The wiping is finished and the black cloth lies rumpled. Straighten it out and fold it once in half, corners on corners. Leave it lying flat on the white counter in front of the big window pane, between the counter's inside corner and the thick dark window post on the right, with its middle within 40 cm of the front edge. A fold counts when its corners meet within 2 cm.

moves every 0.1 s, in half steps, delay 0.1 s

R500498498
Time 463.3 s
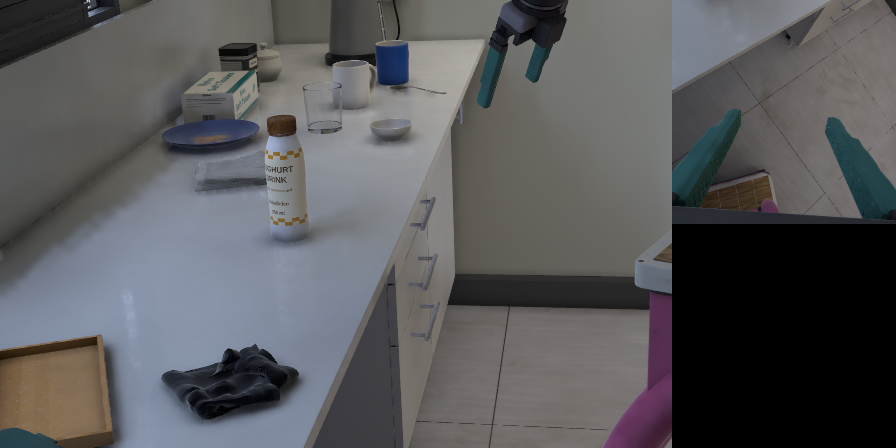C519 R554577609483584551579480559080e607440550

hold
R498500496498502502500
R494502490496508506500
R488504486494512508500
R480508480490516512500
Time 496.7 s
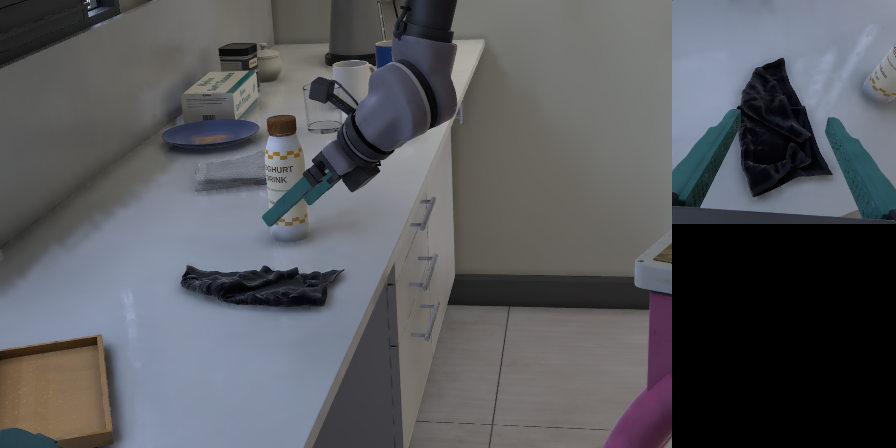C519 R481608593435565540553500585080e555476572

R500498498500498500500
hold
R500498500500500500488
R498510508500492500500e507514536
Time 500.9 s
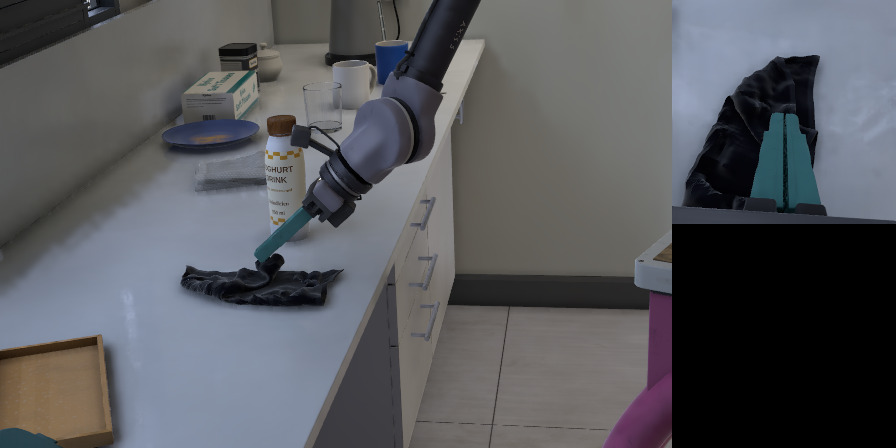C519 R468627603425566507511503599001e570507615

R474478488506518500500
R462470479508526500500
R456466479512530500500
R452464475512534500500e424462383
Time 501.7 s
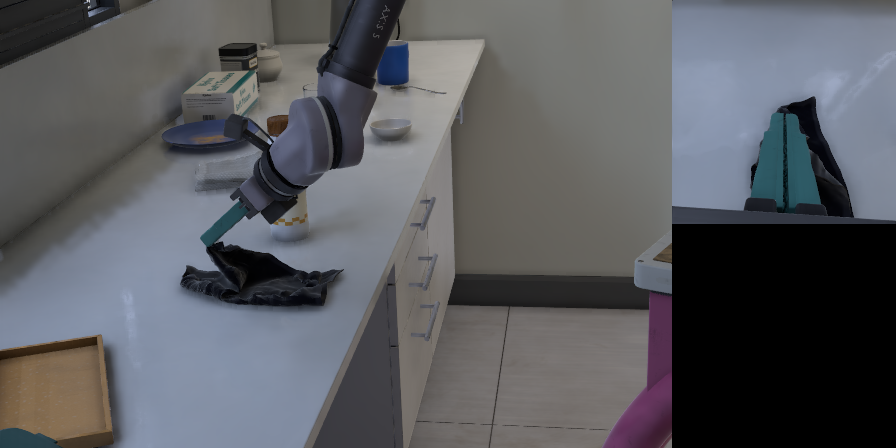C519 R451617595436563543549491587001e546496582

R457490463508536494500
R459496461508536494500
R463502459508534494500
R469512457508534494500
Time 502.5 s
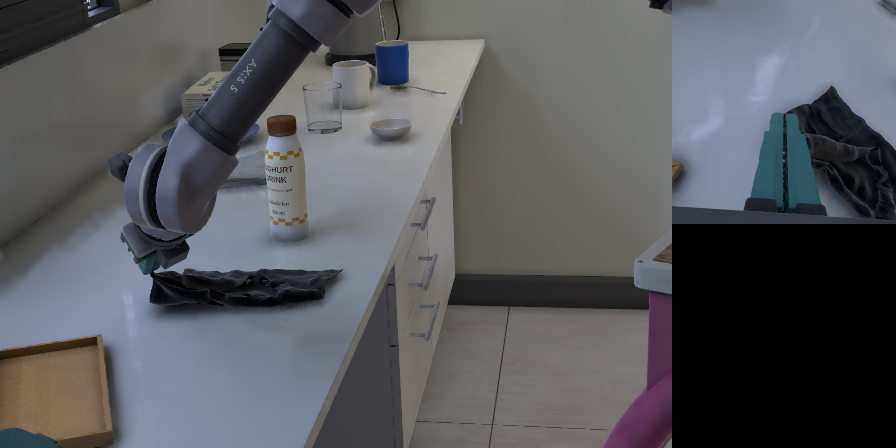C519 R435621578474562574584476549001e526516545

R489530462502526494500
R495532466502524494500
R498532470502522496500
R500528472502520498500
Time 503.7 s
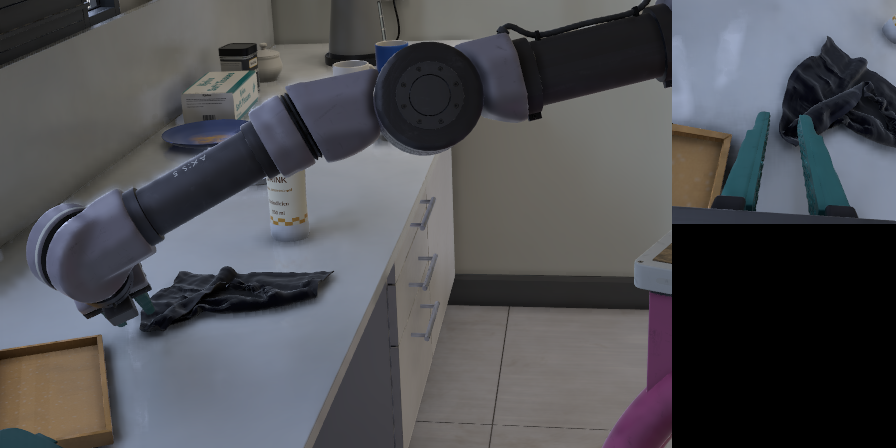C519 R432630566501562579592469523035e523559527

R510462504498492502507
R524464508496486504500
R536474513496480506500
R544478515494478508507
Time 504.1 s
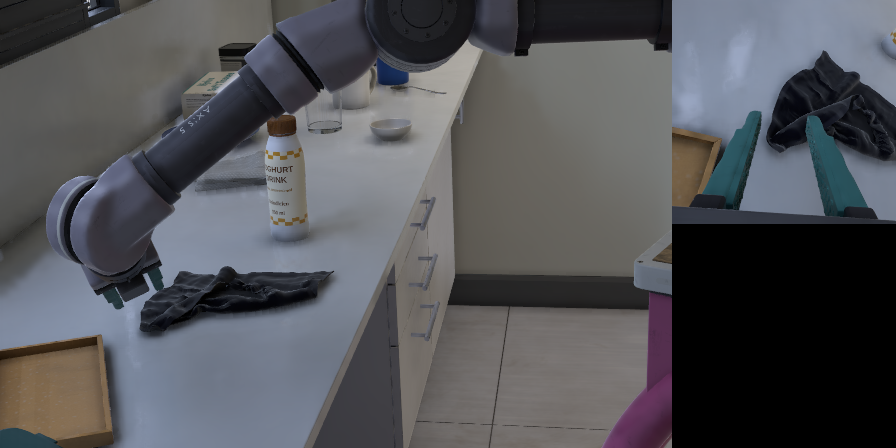C519 R435623567492563578591472532042e522538533

R552480515492474508500e527378550
R558478519492470508507
R562478519492468508500
R564478517492468508506
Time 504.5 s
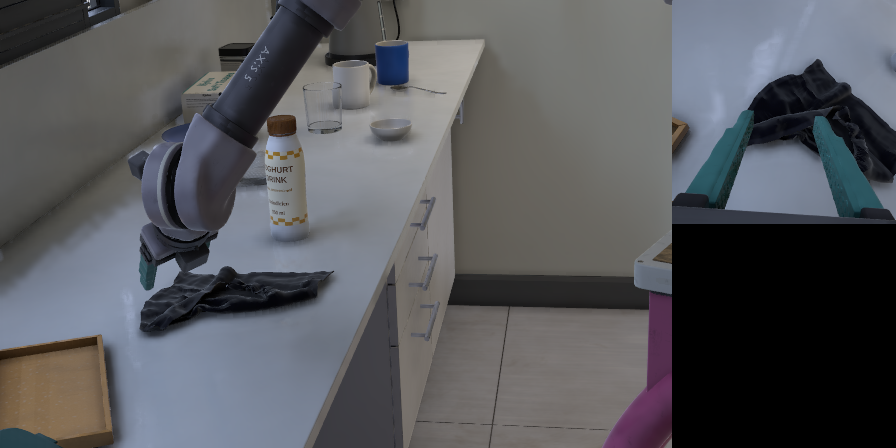C519 R446619571472565571583480552056e528510543

R564476519492468508500
R562476519492468508507
R562478519492468508500e547438559
R560478519492468508507e551448571
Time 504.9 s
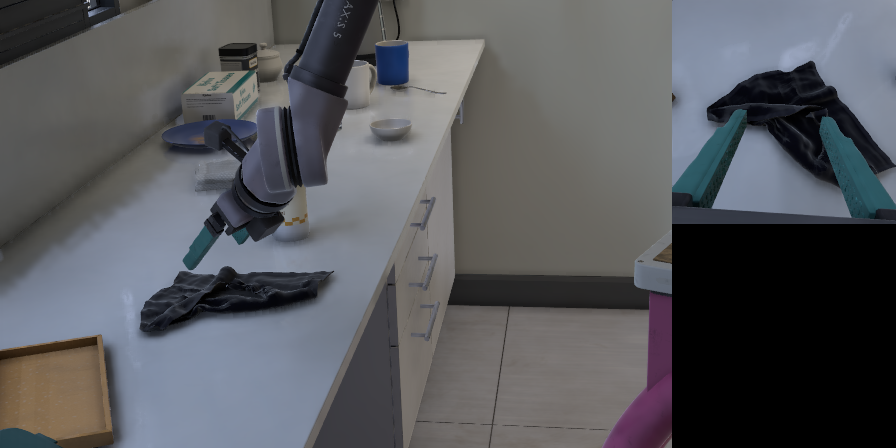C519 R459614575452566557569489571069e538491551

R560476519492468508500e553456577
R558476517492468508504e559466593
R550480515494472508500e558482603
R540484511494478506500e553496595
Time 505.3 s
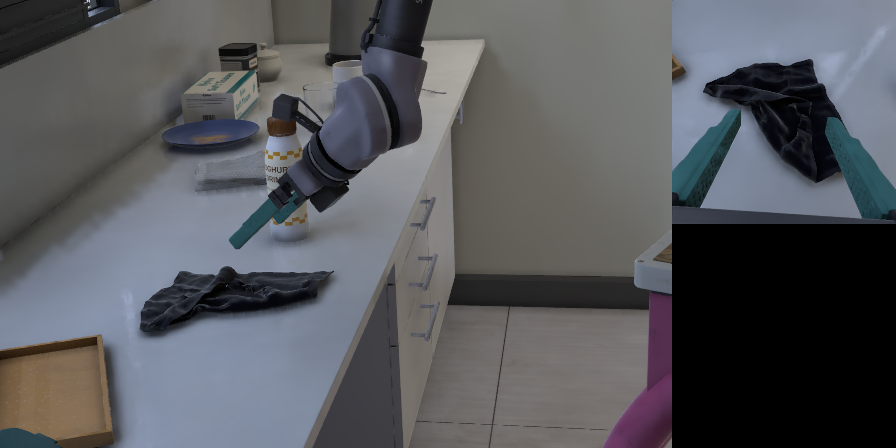C519 R472609579436566540551497586080e550480569

R522488506496488504500e533500559
R506494502500496502500
hold
R500498498
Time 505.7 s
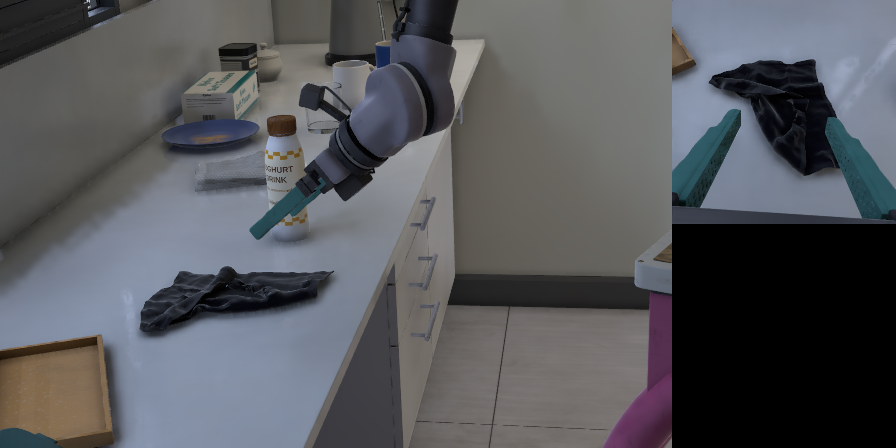C519 R476608580432565533544500590080e558480581

hold
hold
R486512508500502500488e494522520
R472528518500504500468e485546536
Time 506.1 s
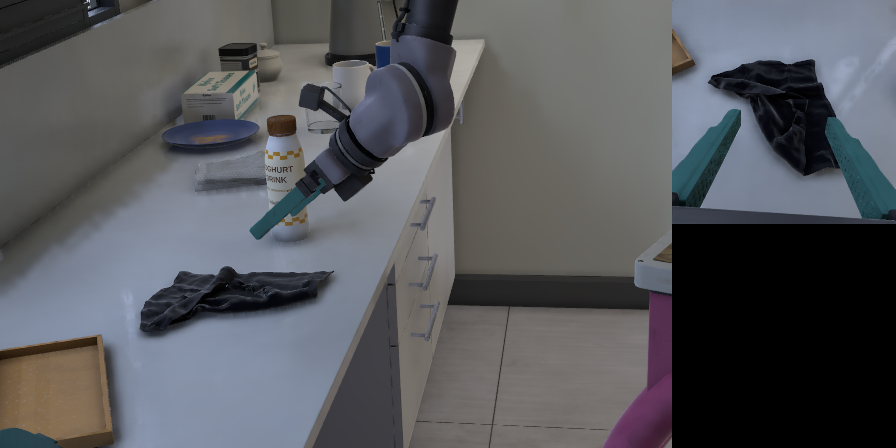C519 R476608581432565534544500590080e558480581

R462544527502506500500e474558528
R452550529502506500460
R448554531502506500460
R450552531502508502480
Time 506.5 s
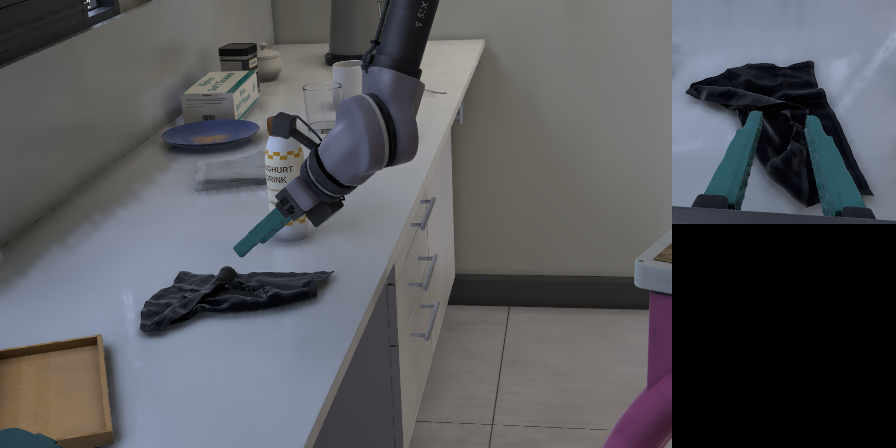C519 R466619587434565537548499588030e552491587

R462548523502506502500
R474542514502504500500
R486532508
R494528504
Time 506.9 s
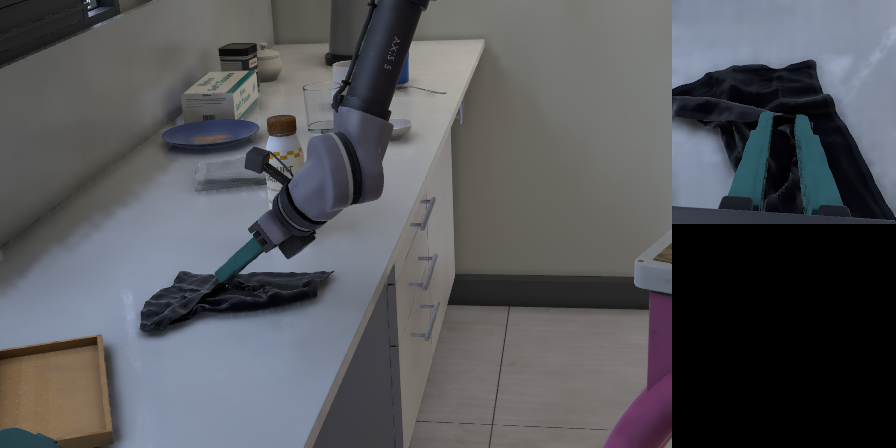C519 R458629592435564541552498586020e545504587

R498522500
R498516500
hold
hold
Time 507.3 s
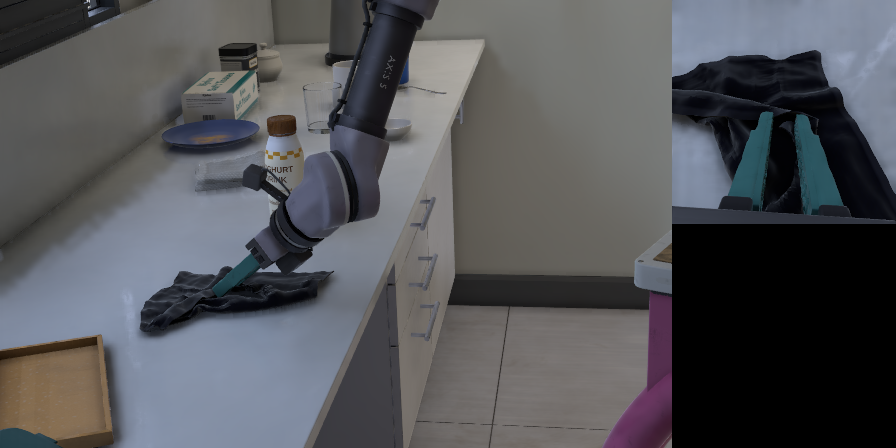C519 R457635592435564541552498586020e543510588

R502496498
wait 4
R502496500
hold
hold
R502498498
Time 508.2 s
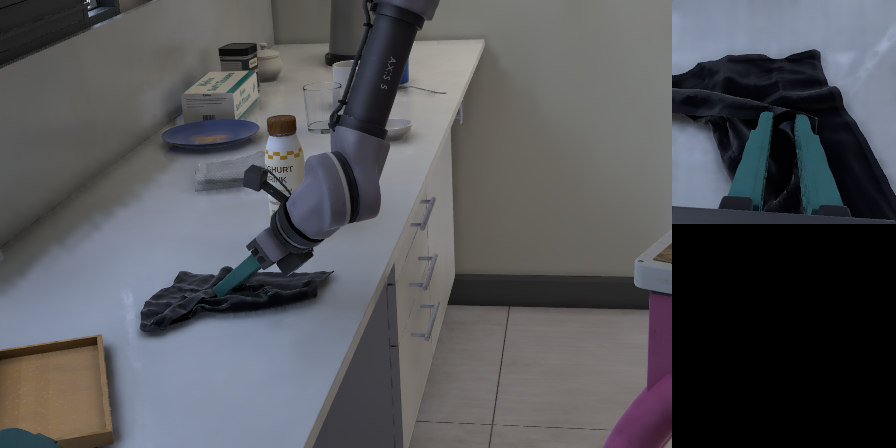C519 R457634593435564541552498586020e543510588

hold
R502498498500500500490
R502496498500500500490
R502496500500500500490
hold
R500498498500500500495
R500498498500500500495
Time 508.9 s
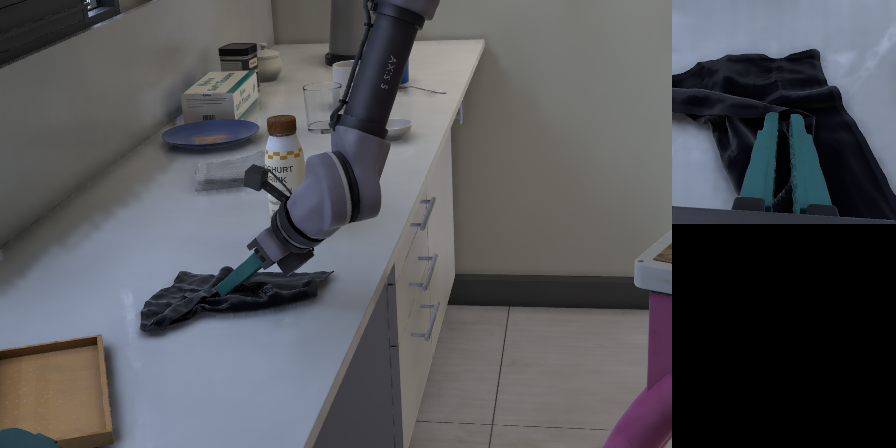C519 R457634593435564541552498586010e543510588

R502498498500500500495
hold
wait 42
R502492498
R504484494
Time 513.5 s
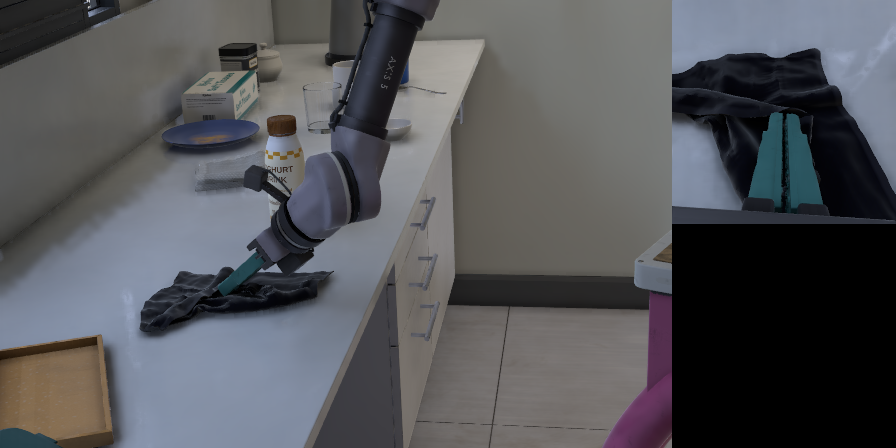C519 R458635593435564541552498586003e543510588

R508476486
R514470478
R516470476
R516476478
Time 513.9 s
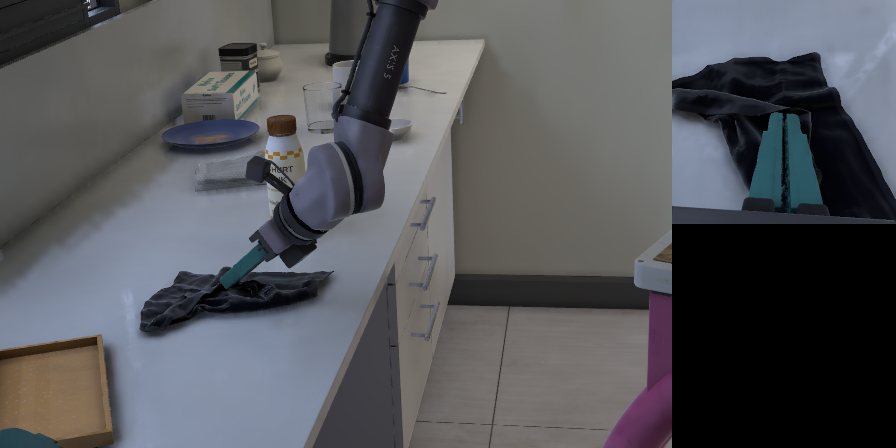C519 R459630590435564541552498586003e544505587

R512484484
R504490492
R502496496
hold
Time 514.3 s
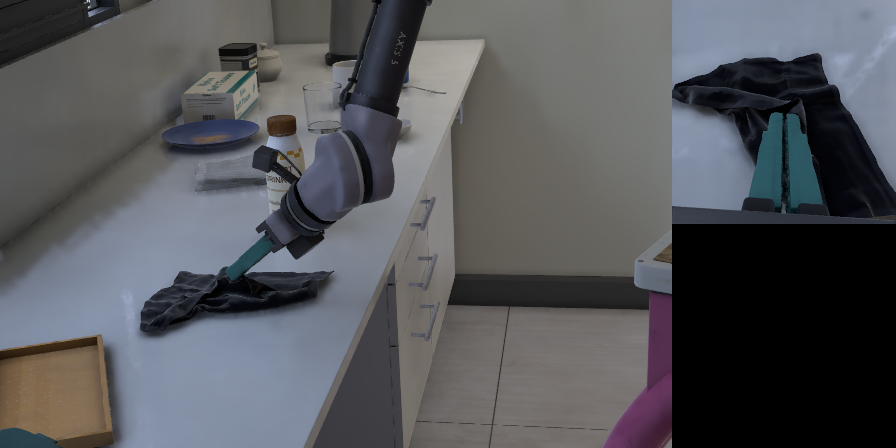C519 R461627587435564541552498586003e545502585

hold
R508486488504492498500
R516474478506484496500
R523466468508478494500
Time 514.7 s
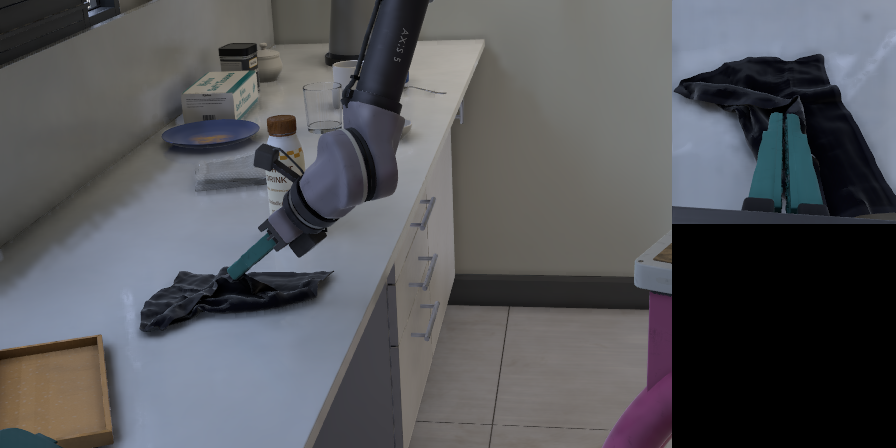C519 R462625585434564539548496588003e546501585

R529464460510472492500
R533466451512470490500
R537476447512472490500
R541490441512472492500
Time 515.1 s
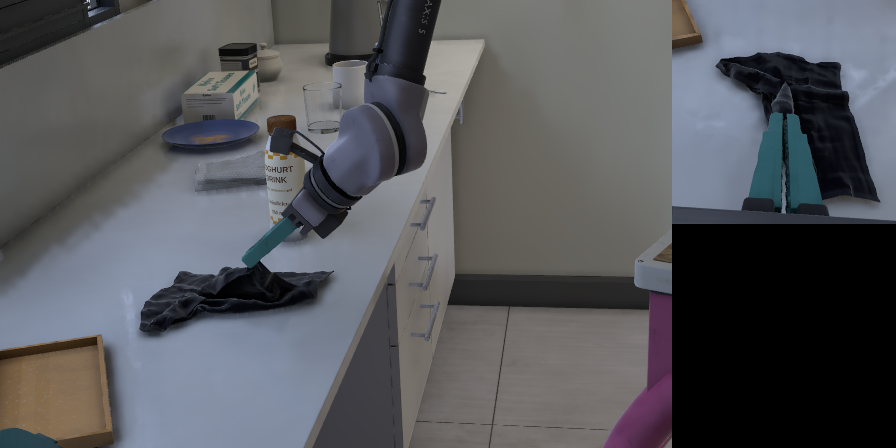C519 R469618576431566530529486595003e550491583

R545504439514472492500
R545516439514474492500
R543526441514476492500
R537534447512478494500
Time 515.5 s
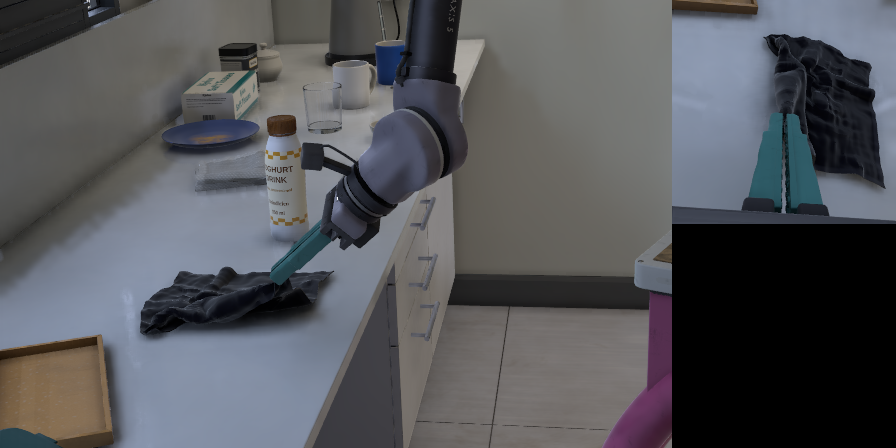C519 R478621563430568523508475597003e549488578

R531536454510482494500
R527536464508486496500
R520534470506488498500
R516530478506492498500
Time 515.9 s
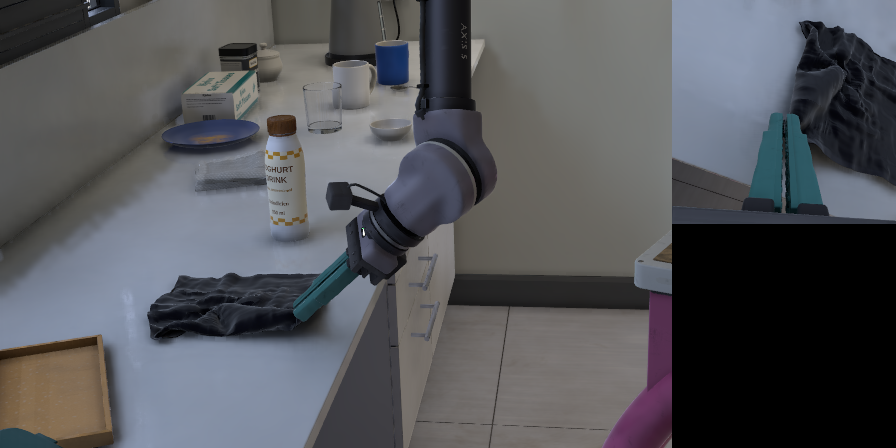C519 R484629553430569519494468595003e544494575

R512522484504494498517e484518486
hold
R504496498
R502492500
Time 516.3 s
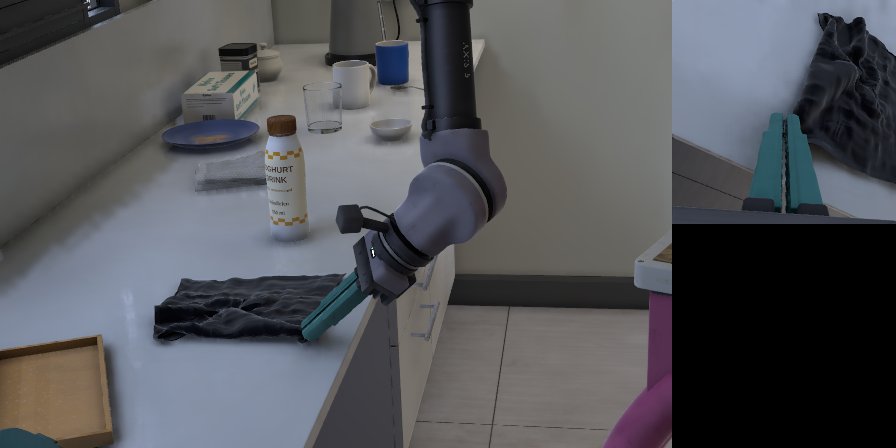C519 R486633551430569518490466594003e540498573

R502488498500500500516
R502480494
R502470492500502500510
R498460500498504502500
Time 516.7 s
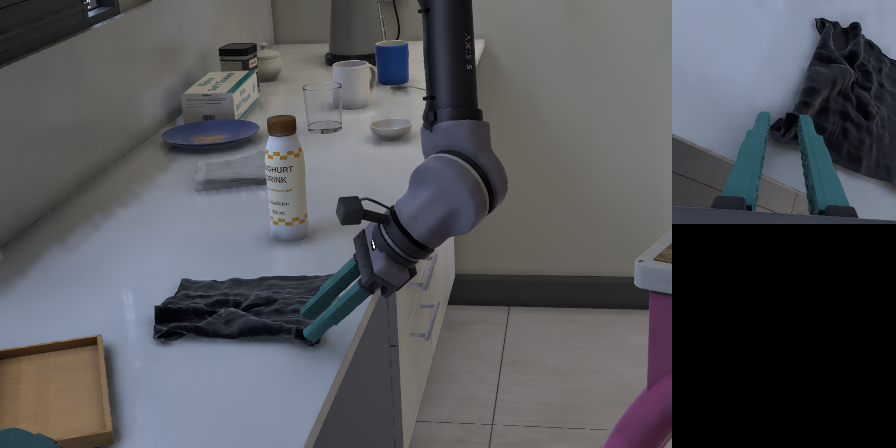C519 R486630550430569518490466594036e541496572

R492454512494508504509
R487454532490518506500
R483456548486526508510
R481458556482528510500
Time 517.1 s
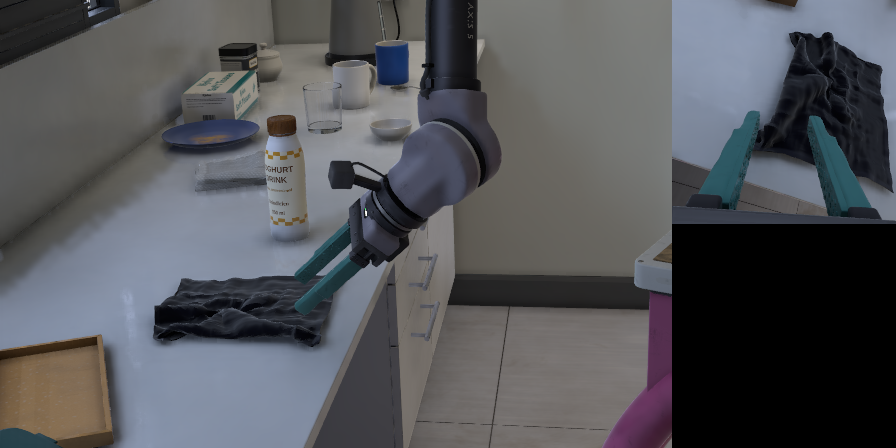C519 R484621555429568521501471596055e546488573

R479458558482528510510
R479458560484528510500
R479458560484526510509
R479458560484526510500
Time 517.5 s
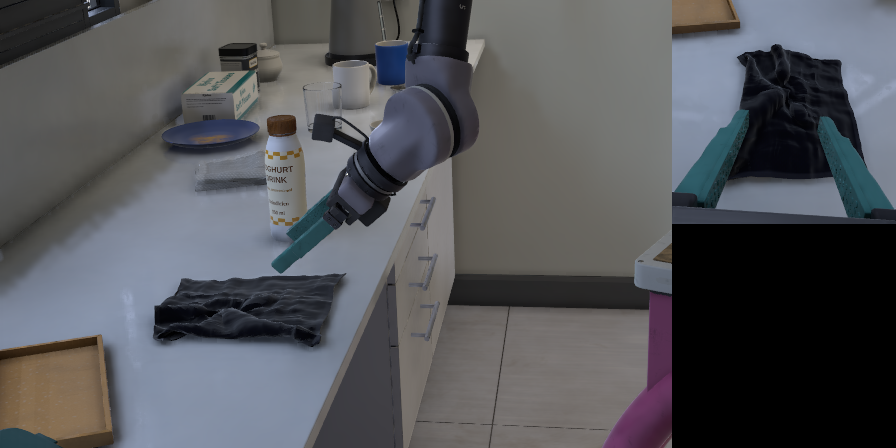C519 R479612568430566527523485596074e554483580

R481458558484528510506
R483464548486524508500
R487474536490516506500
R494484520494510504500
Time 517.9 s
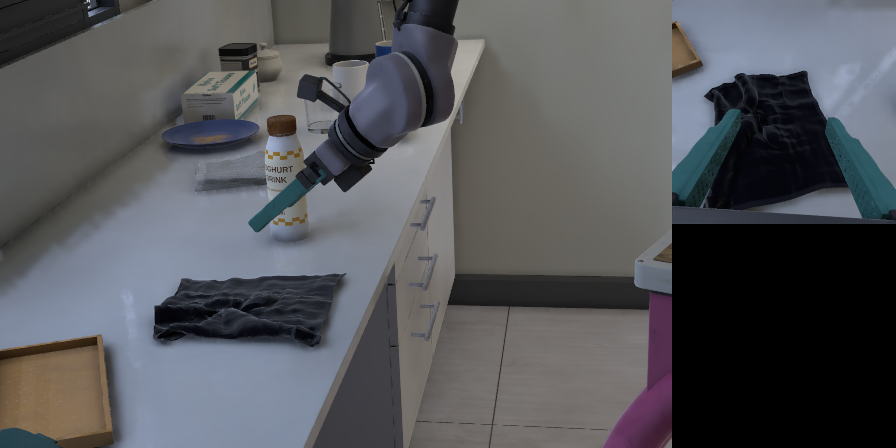C519 R475604580431565533542498591080e560479584

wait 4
R502498498
hold
hold
R484512486500490500492
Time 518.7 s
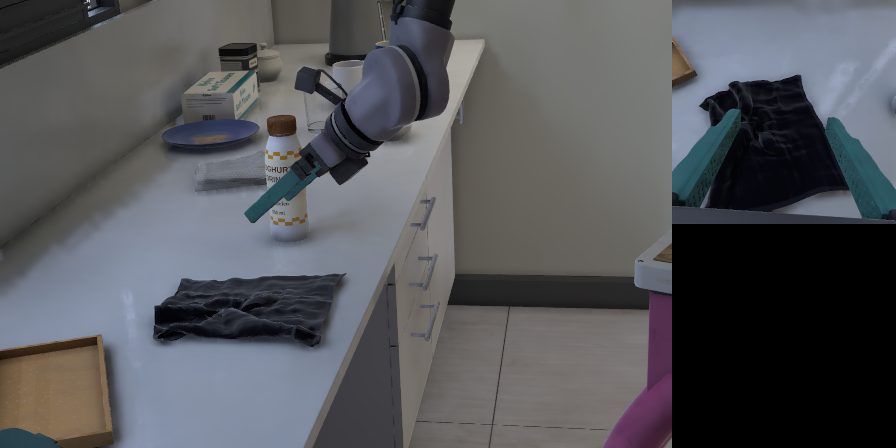C519 R475603582431564534544500590080e561478584

R464528471500480500477
R449540459502474500500
R439546451502468502463
R435550447500464502500
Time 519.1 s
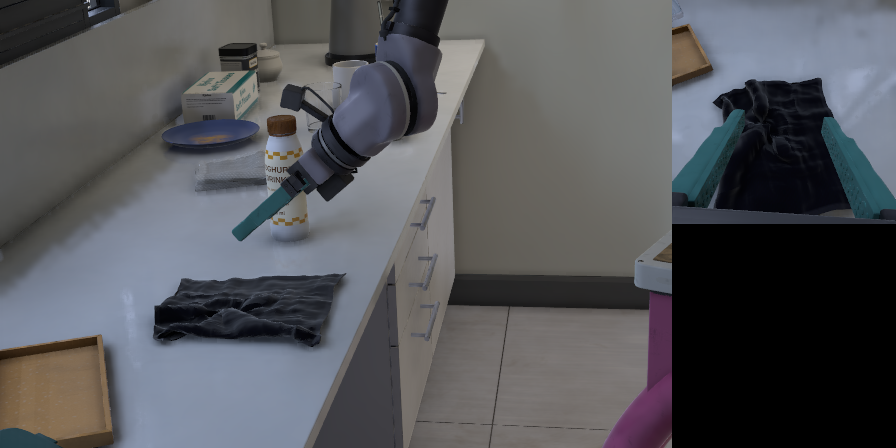C519 R468609577428564525533500595058e557485587

R435550449498464502486e468570521
R433548449500464502500
R435548451500466502490
R445548457500470502500
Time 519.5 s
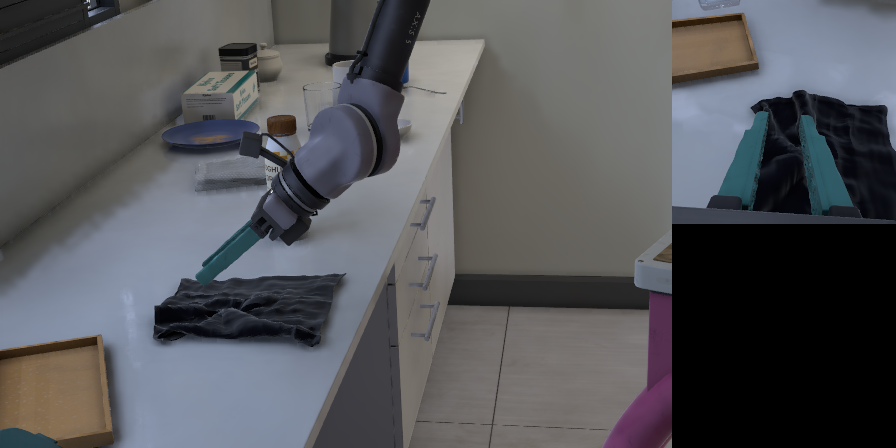C519 R453620566423564505506500600029e550500591

R457546465500474502500
R472538478500484502500
R488532492
R496526496
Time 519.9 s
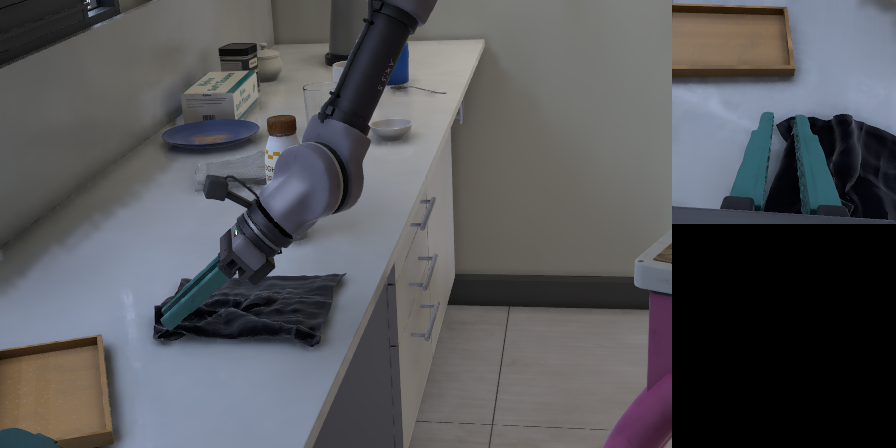C519 R442631559423563491488500599019e545515594

R498520498
R500510498
hold
hold
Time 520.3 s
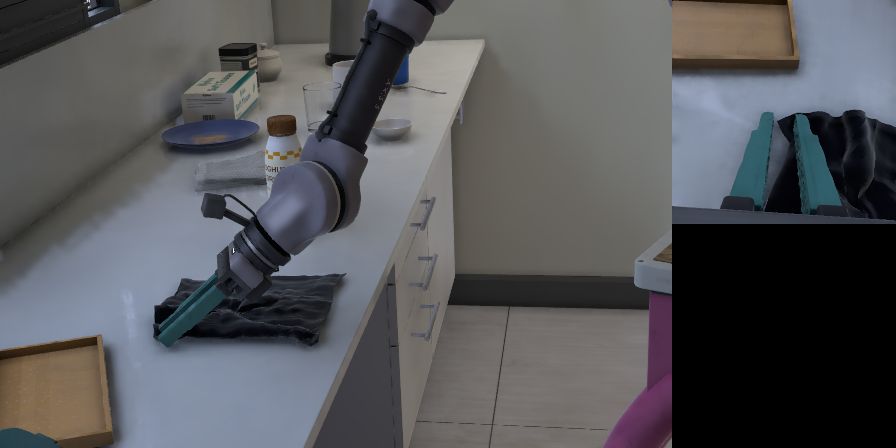C519 R441635558423563491488500599019e544520595

hold
R502502500498500498481
hold
hold
hold
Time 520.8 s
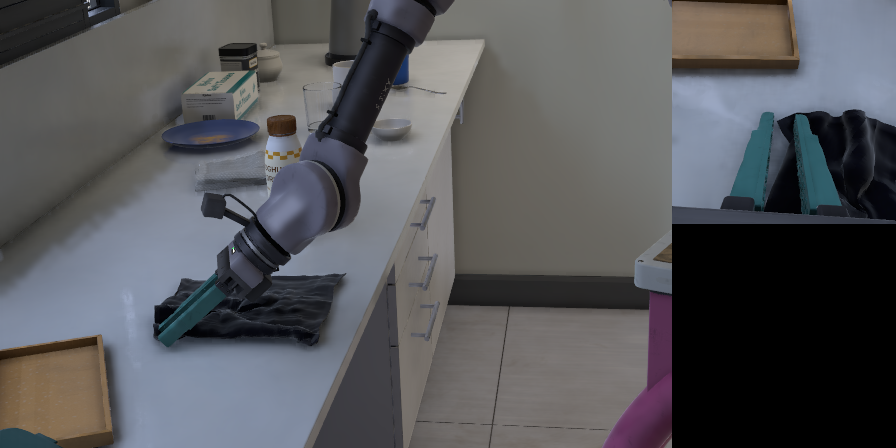C519 R441635558423563490488500599019e544520595

hold
hold
R500498494
R496492490
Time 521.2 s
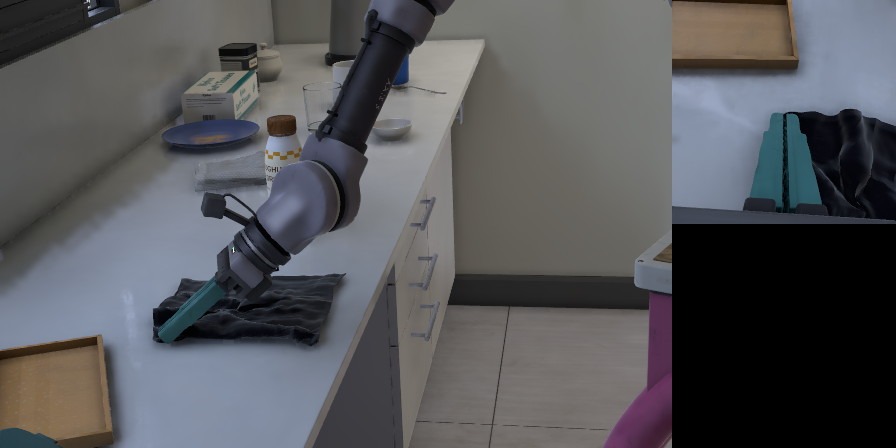C519 R441635559423563490488500599002e544520595

R488488484
R480484476
R478484472e481486464
R482488476
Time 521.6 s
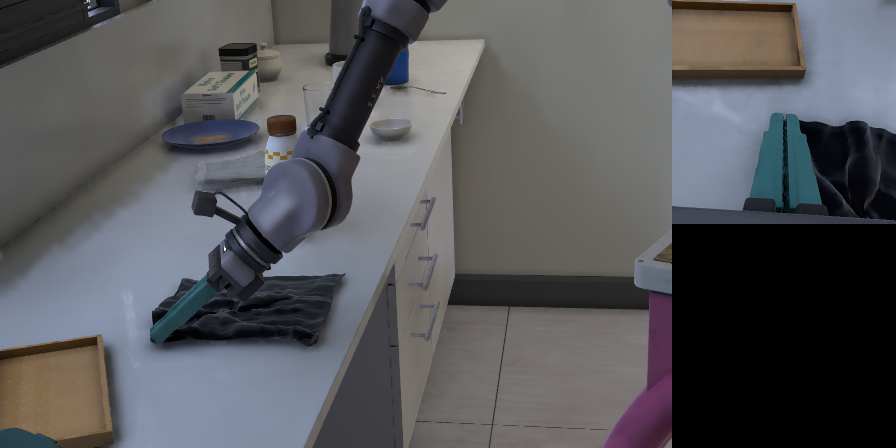C519 R439634555423563490488501599002e542519592

R486490482
hold
hold
hold
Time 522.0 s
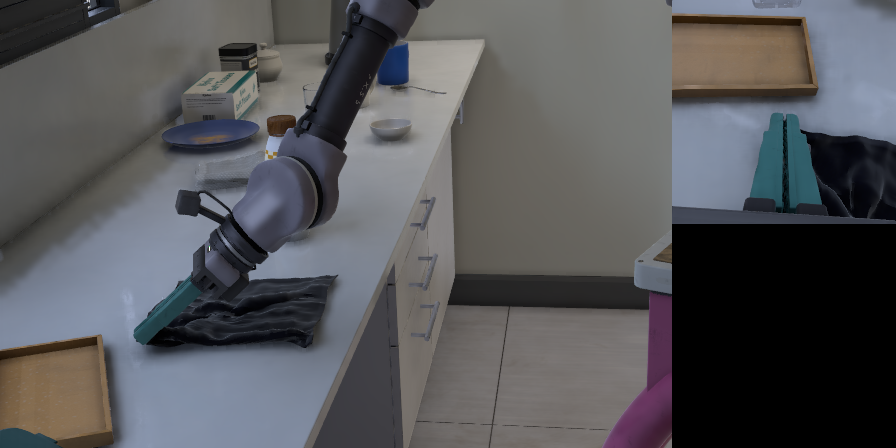C519 R435632552423563490488500599002e540517587

R504482514498502500500
R504464530494502500500
R505448546490504500500
R507440554486504500500
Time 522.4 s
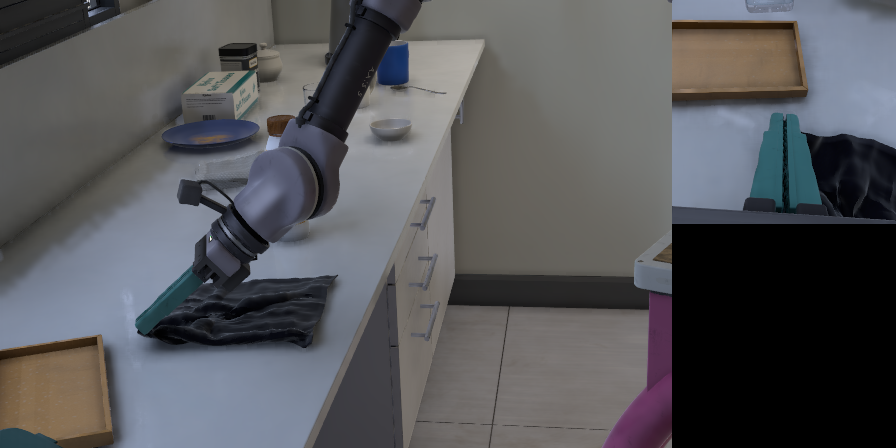C519 R436629555423563490489503599002e542515590

R507440560484504498500
R507446566484504498500
R507462572484506498500
R509480578482506498500
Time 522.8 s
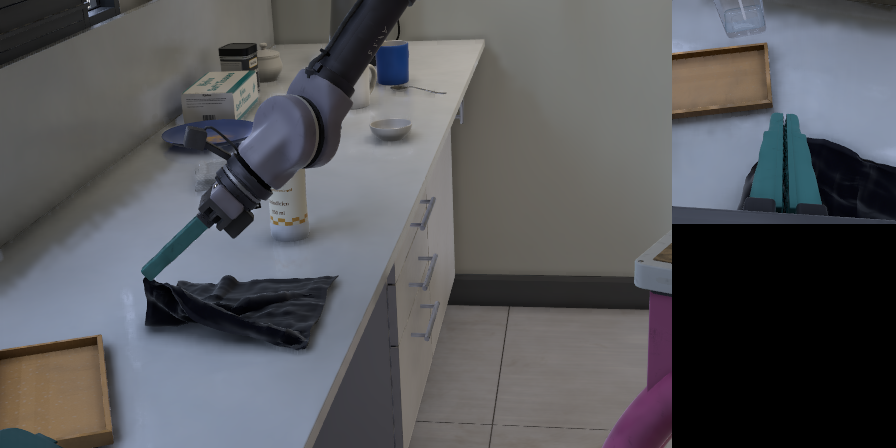C519 R437617568423563486493514599002e553510601

R509502578482506498500
R509518580482506498500
R507532574482504496500
R507540570484504496500
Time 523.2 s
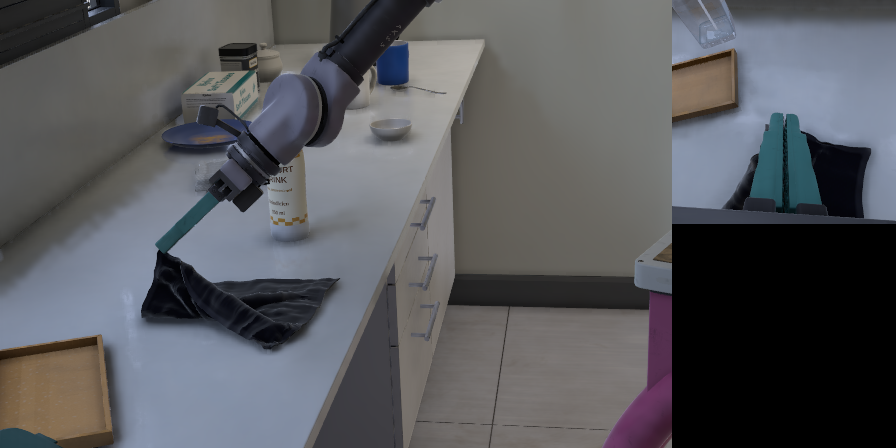C519 R439617586424562481498527596002e563518614

R507536558486504498500
R507528544490504498500
R504514522
hold
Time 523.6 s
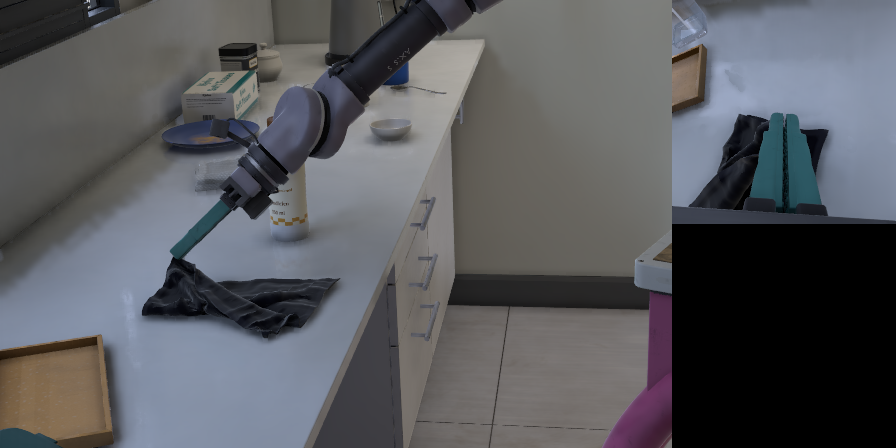C519 R441625600425562477501537593002e568530622

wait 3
R500496498
hold
R500496496
hold
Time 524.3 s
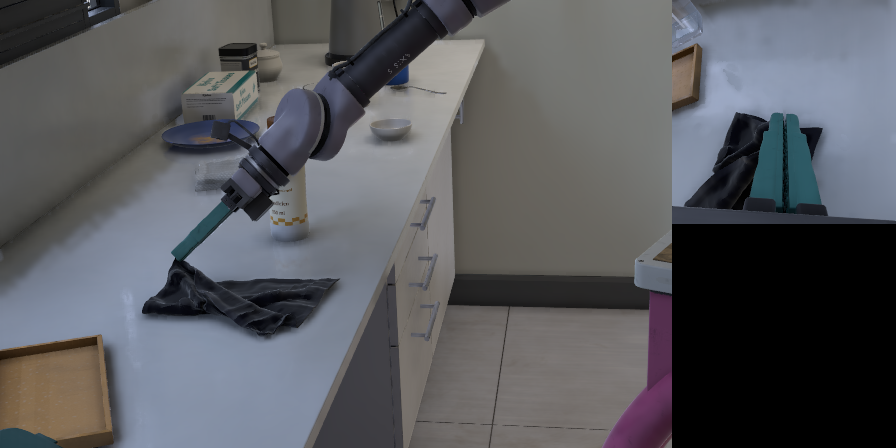C519 R441625601425562477502537593002e569531622

hold
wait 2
R498506506
R496514514
R496522520
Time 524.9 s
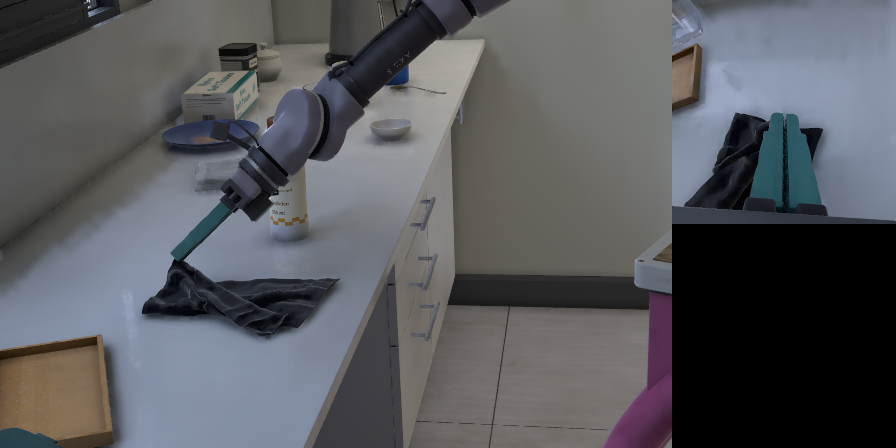C519 R440626601425562477502537593002e568532622

R496526522500500502500
R496524520
R498518516500500500519
R498504506
